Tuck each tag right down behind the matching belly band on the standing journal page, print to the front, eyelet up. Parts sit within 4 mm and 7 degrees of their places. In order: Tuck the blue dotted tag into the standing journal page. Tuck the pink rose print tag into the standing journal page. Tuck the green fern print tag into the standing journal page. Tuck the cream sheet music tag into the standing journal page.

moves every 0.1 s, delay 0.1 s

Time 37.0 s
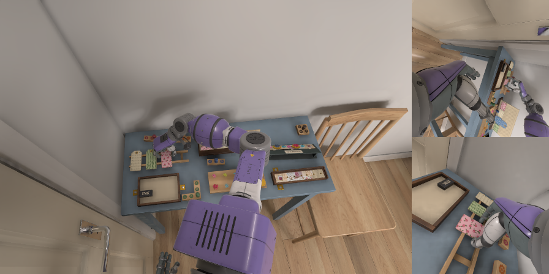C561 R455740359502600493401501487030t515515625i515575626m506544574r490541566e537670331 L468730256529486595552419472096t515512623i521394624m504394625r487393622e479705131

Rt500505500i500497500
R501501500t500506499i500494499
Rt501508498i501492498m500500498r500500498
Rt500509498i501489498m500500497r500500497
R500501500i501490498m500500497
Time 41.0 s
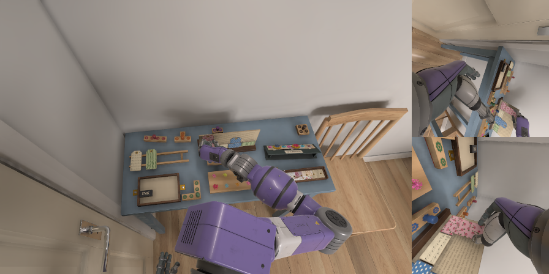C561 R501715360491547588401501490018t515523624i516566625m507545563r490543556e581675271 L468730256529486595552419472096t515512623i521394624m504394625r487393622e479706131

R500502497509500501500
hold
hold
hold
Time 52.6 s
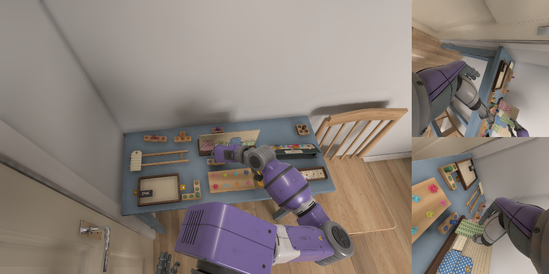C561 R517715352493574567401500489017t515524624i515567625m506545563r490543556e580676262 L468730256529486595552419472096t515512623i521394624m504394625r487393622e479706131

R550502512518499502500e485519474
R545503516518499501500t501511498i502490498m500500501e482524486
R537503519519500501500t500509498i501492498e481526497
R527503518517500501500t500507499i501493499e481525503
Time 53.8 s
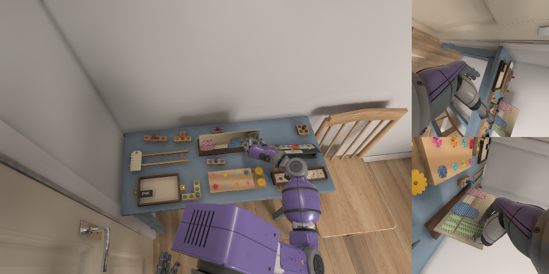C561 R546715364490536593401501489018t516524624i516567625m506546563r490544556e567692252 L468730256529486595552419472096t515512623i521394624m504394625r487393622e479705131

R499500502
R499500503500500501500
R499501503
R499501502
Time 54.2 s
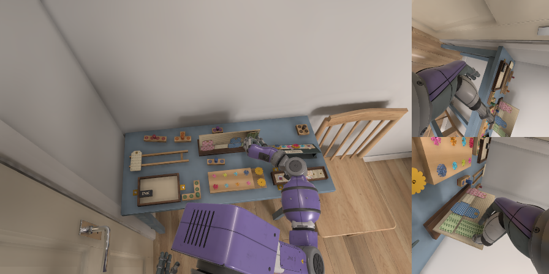C561 R546715365490536593401500489018t516524624i516567625m506546563r490544556e567693253 L468730256529486595552419472096t515512623i521394624m504394625r487393622e479705131

R499502502499500500500
R500503502
R500504501499500500500
R500505501498500500500
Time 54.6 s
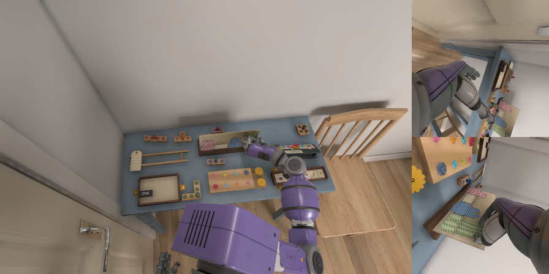C561 R546716366490537592401500489018t516524624i516567625m506546563r490544556e567693254 L468730256529486595552419472096t515512623i521394624m504394625r487393622e479705131

R500505501498500499500
R500504500498500499500
R500504500498500500500
R500505501498500500500
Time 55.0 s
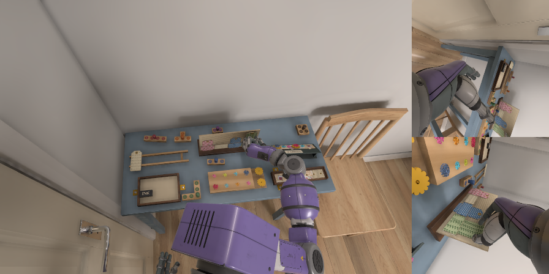C561 R546718366490539591401500489018t516524624i516567625m506546563r490544556e567693254 L468730256529486595552419472096t515512623i521394624m504394625r487393622e479705131

R500505501
R500505501499500500500
R500505500499500500500
R500506500499500500500
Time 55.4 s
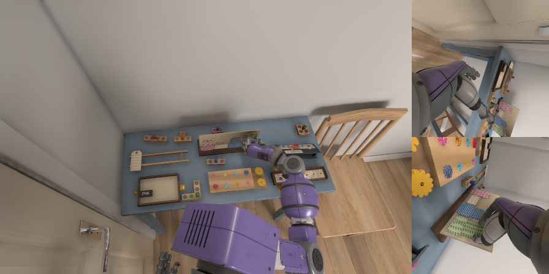C561 R546720367490541590401500489018t516524624i516567625m506546563r490544556e567693255 L468730256529486595552419472096t515512623i521394624m504394625r487393622e479705131

R499506500499500500500
R499505501499500500500
R500505500499500500500
R500505500
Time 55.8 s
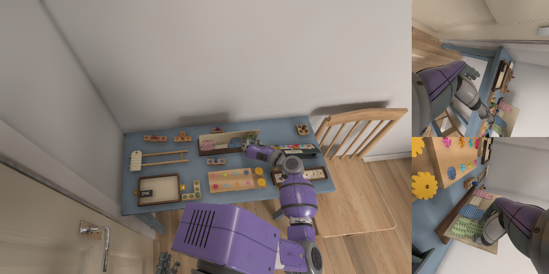C561 R546723367490543590401500489018t516524624i516567625m506546563r490544556e567693256 L468730256529486595552419472096t515512623i521394624m504394625r487393622e479705131

R500505500499500500500
R500505500
R500505500
R500506500
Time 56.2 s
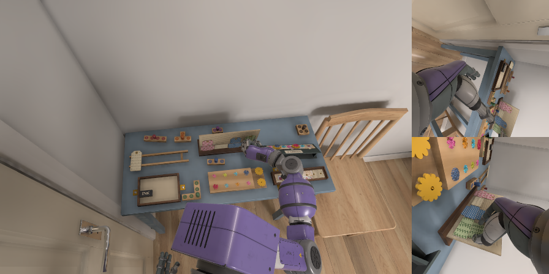C561 R546725367490544589401499489018t516524624i516567625m506546563r490544556e566694256 L468730256529486595552419472096t515512623i521394624m504394625r487393622e479705131

R500506500
R501506500
R500505500
R500504499
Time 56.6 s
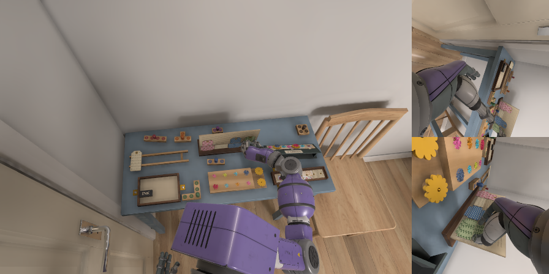C561 R546727367490544589401499489018t516524624i515567625m506546563r490544556e566695257 L468730256529486595552419472096t515512623i521394624m504394625r487393622e479705131

R500502499
R500500500t501509498i501491498
Rt501511498i501490498
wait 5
Rt501506498i501494498m500499501r500499502
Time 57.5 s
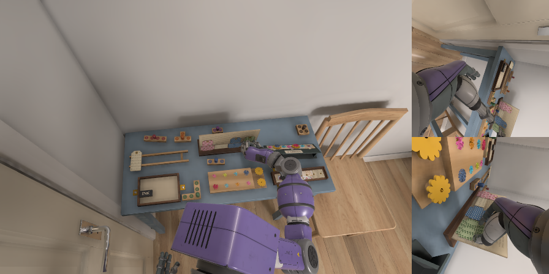C561 R546728367490544589401500489018t514524624i515568625m506546563r490544556e565695257 L468730256529486595552419472096t515512623i521394624m504394625r487393622e479705131

Rt501497500i500504500m500498506r500499505
R500500499t501490500i500512500m500499507r500497508
Rt501488500i500514500m500498508r500499506
Rt501488500m500500506r500499505
Ri500504500m500500504r500499503
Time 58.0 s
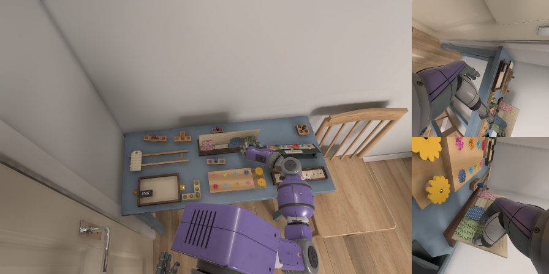C561 R546728367490544589401500489029t515517624i515577625m506544570r490541563e565695257 L468730256529486595552419472096t515512623i521394624m504394625r487393622e479705131

Rt500498500
Rt500501500
R499499498498500499500
R496497494495500499500
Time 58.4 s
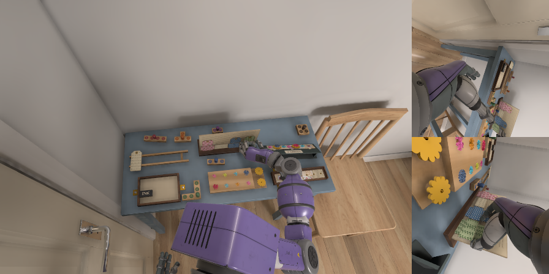C561 R546728367490544589401499489037t515511624i515581625m506544574r490540566e565695257 L468730256529486595552419472096t515512623i521394624m504394625r487393622e479705131

R483495489490500499500
R469494486485500499500
R458494487483500498500
R452495489483500498500
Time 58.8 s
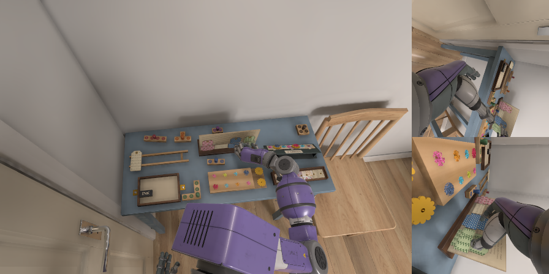C561 R538727362491557582401500489036t515512624i515581625m506544574r490540566e570690255 L468730256529486595552419472096t515512623i521394624m504394625r487393622e479705131

R449496491483500499500
R448496493483501499500
R449497495483501499500e498499540
R448498495482500499500e491504545
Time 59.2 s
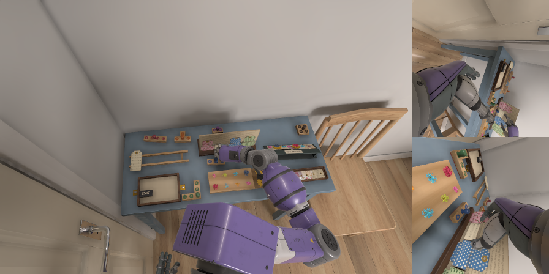C561 R517726358493575565400500490036t515512624i515581625m506544574r490540566e576683266 L468730256529486595552419472096t515512623i521394624m504394625r487393622e479705131

R448500497482500499500e485507548
R448500498482501498500e479506552
R449500499482501498500e474505551
R449501500482500499500
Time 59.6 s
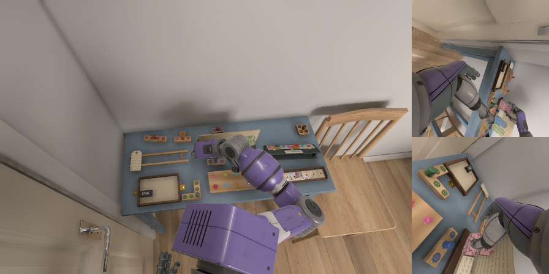C561 R494726356496590543400500491036t515512624i515581625m506544574r490540566e570686287 L468730256529486595552419472096t515512623i521394624m504394625r487393622e479705131

R449503501482500499500
R448503501482501499500
R447503502483501499500
R449504502483500499500
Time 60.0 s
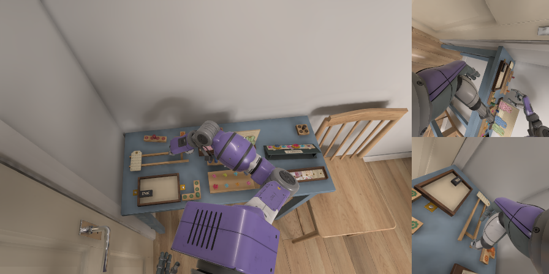C561 R471727355498599517400500492036t515512624i515581625m506544574r490540566e554686309 L468730256529486595552419472096t515512623i521394624m504394625r487393622e479705131

R449505503483500499500
R449506504484500499500
R448507504484501499500e441502518
R448507503484501499500e436505510
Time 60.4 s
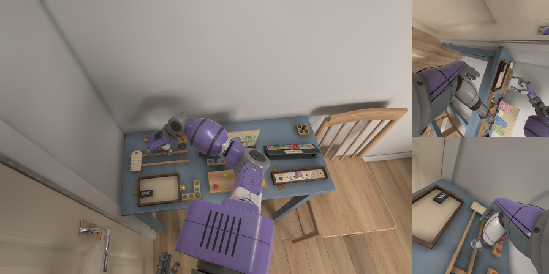C561 R449730356501600492400500492036t515512624i515581625m506544574r490540566e533683324 L468730256529486595552419472096t515512623i521394624m504394625r487393622e479705131

R450508502484500500500
R454509503484500500500
R466508503487501499500
R481506502491501499500
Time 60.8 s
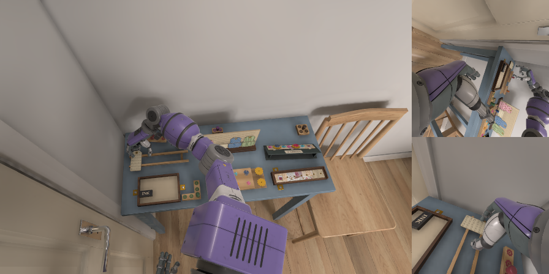C561 R428734356503594466400500492036t515512624i515581625m506544574r490540566e503684327 L468730256529486595552419472096t515512623i521394624m504394625r487393622e479706131

R492504501495500500500
R497501500498500501500
hold
hold
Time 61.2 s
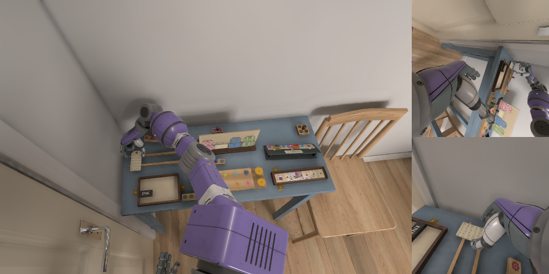C561 R422735356503591458400500493036t515512624i515581625m506544574r490540566e492680327 L468730256529486595552419472096t515512623i521394624m504394625r487393622e479705131

R500508501t500501500i500499500
R501515501t500505500i500495500
R500514500
R500508500t500505500i500495500
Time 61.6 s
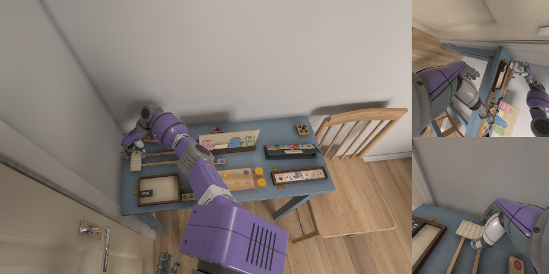C561 R423738356503590458400500493034t515513624i515580625m506544574r490540566e490680326 L468730256529486595552419472096t515512623i521394624m504394625r487393622e479705131

R500504500t500504500i500495500
Rt500504500i500495500
Ri500495500
Rt499499500i500499500
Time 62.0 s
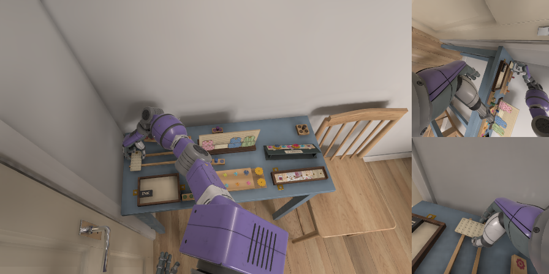C561 R423741357503591458400500493025t515519624i515574625m506544574r490540566e489680326 L468730256529486595552419472096t515512623i521394624m504394625r487393622e479705131

Rt500506499i501493499m500500499r500500499
Rt500507499m500500498r500501498
Rt501508499i501493499m500500497r500500497
Rt500507499i500494499m500500497r500500497
Rt499506499i500494499m500500497r500500497
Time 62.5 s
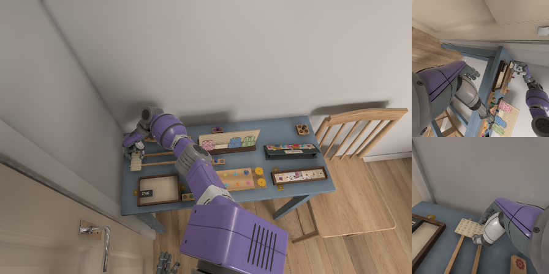C561 R423740357503591458400500493017t516524624i516568625m507544571r490540564e489680326 L468730256529486595552419472096t515512623i521394624m504394625r487393622e479705131

Rt500507499i501493499m500500497
Rt500508499i501492498m500500497r500501498
Rt500509499i501491498r500501498
Rt500510498i501489497
Rt500511497i501488497m500501499r500501498
Rt500512497i501487497m500501498
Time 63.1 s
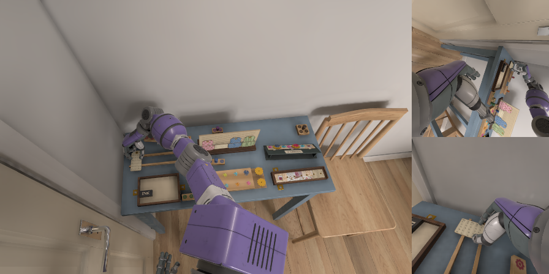C561 R423740357503591458400500493017t516524624i516568625m507544567r490542560e489680326 L468730256529486595552419472096t515512623i521394624m504394625r487393622e479705131

R501498500502501500500t500514496i501486496
R502493499505501500500
R507485497510500501500t500515496i502485495m500500498r500500499
R512477495513500502500t500508498i502491498r500501498
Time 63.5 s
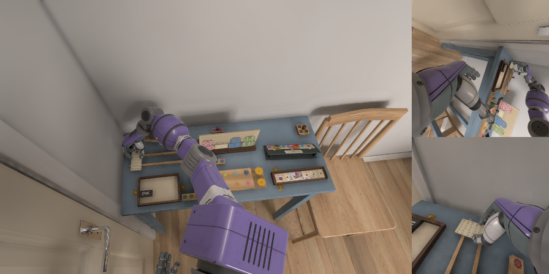C561 R423738356503593463400500494017t516524624i515568625m507545565r490542558e493682326 L468730256529486595552419472096t515512623i521394624m504394625r487393622e479705131

R519474494515500502500t500507498i501493498m500500498
R525474494516499502500t500510498i501490498
R531475495518499502500t501512498i502488497r500500499
R534478496517499502500t501514497i502486496
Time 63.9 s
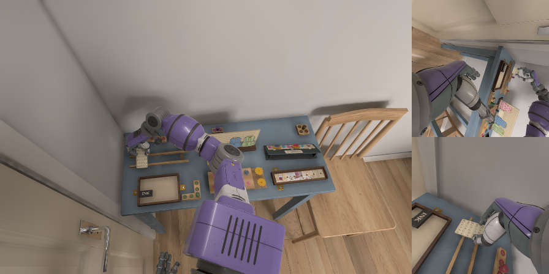C561 R433727355500599487400499493017t516524624i515568625m507545563r490543556e516684328 L468730256529486595552419472096t515512623i521394624m504394625r487393622e479705131

R537482497517499501500t501516496i502484495
R539486498517499501500t501518495i502482494
R542489498518499502500
R543492498518499502500
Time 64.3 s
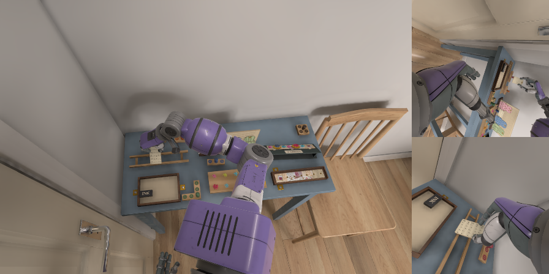C561 R449719355497599514400499492017t516524624i515567625m507545563r490543556e538679325 L468730256529486595552419472096t515512623i521394624m504394625r487393622e479705131

R544494498518500501500
R543496497518500501500
R543497496518500501500
R544498495518500501500e535506450
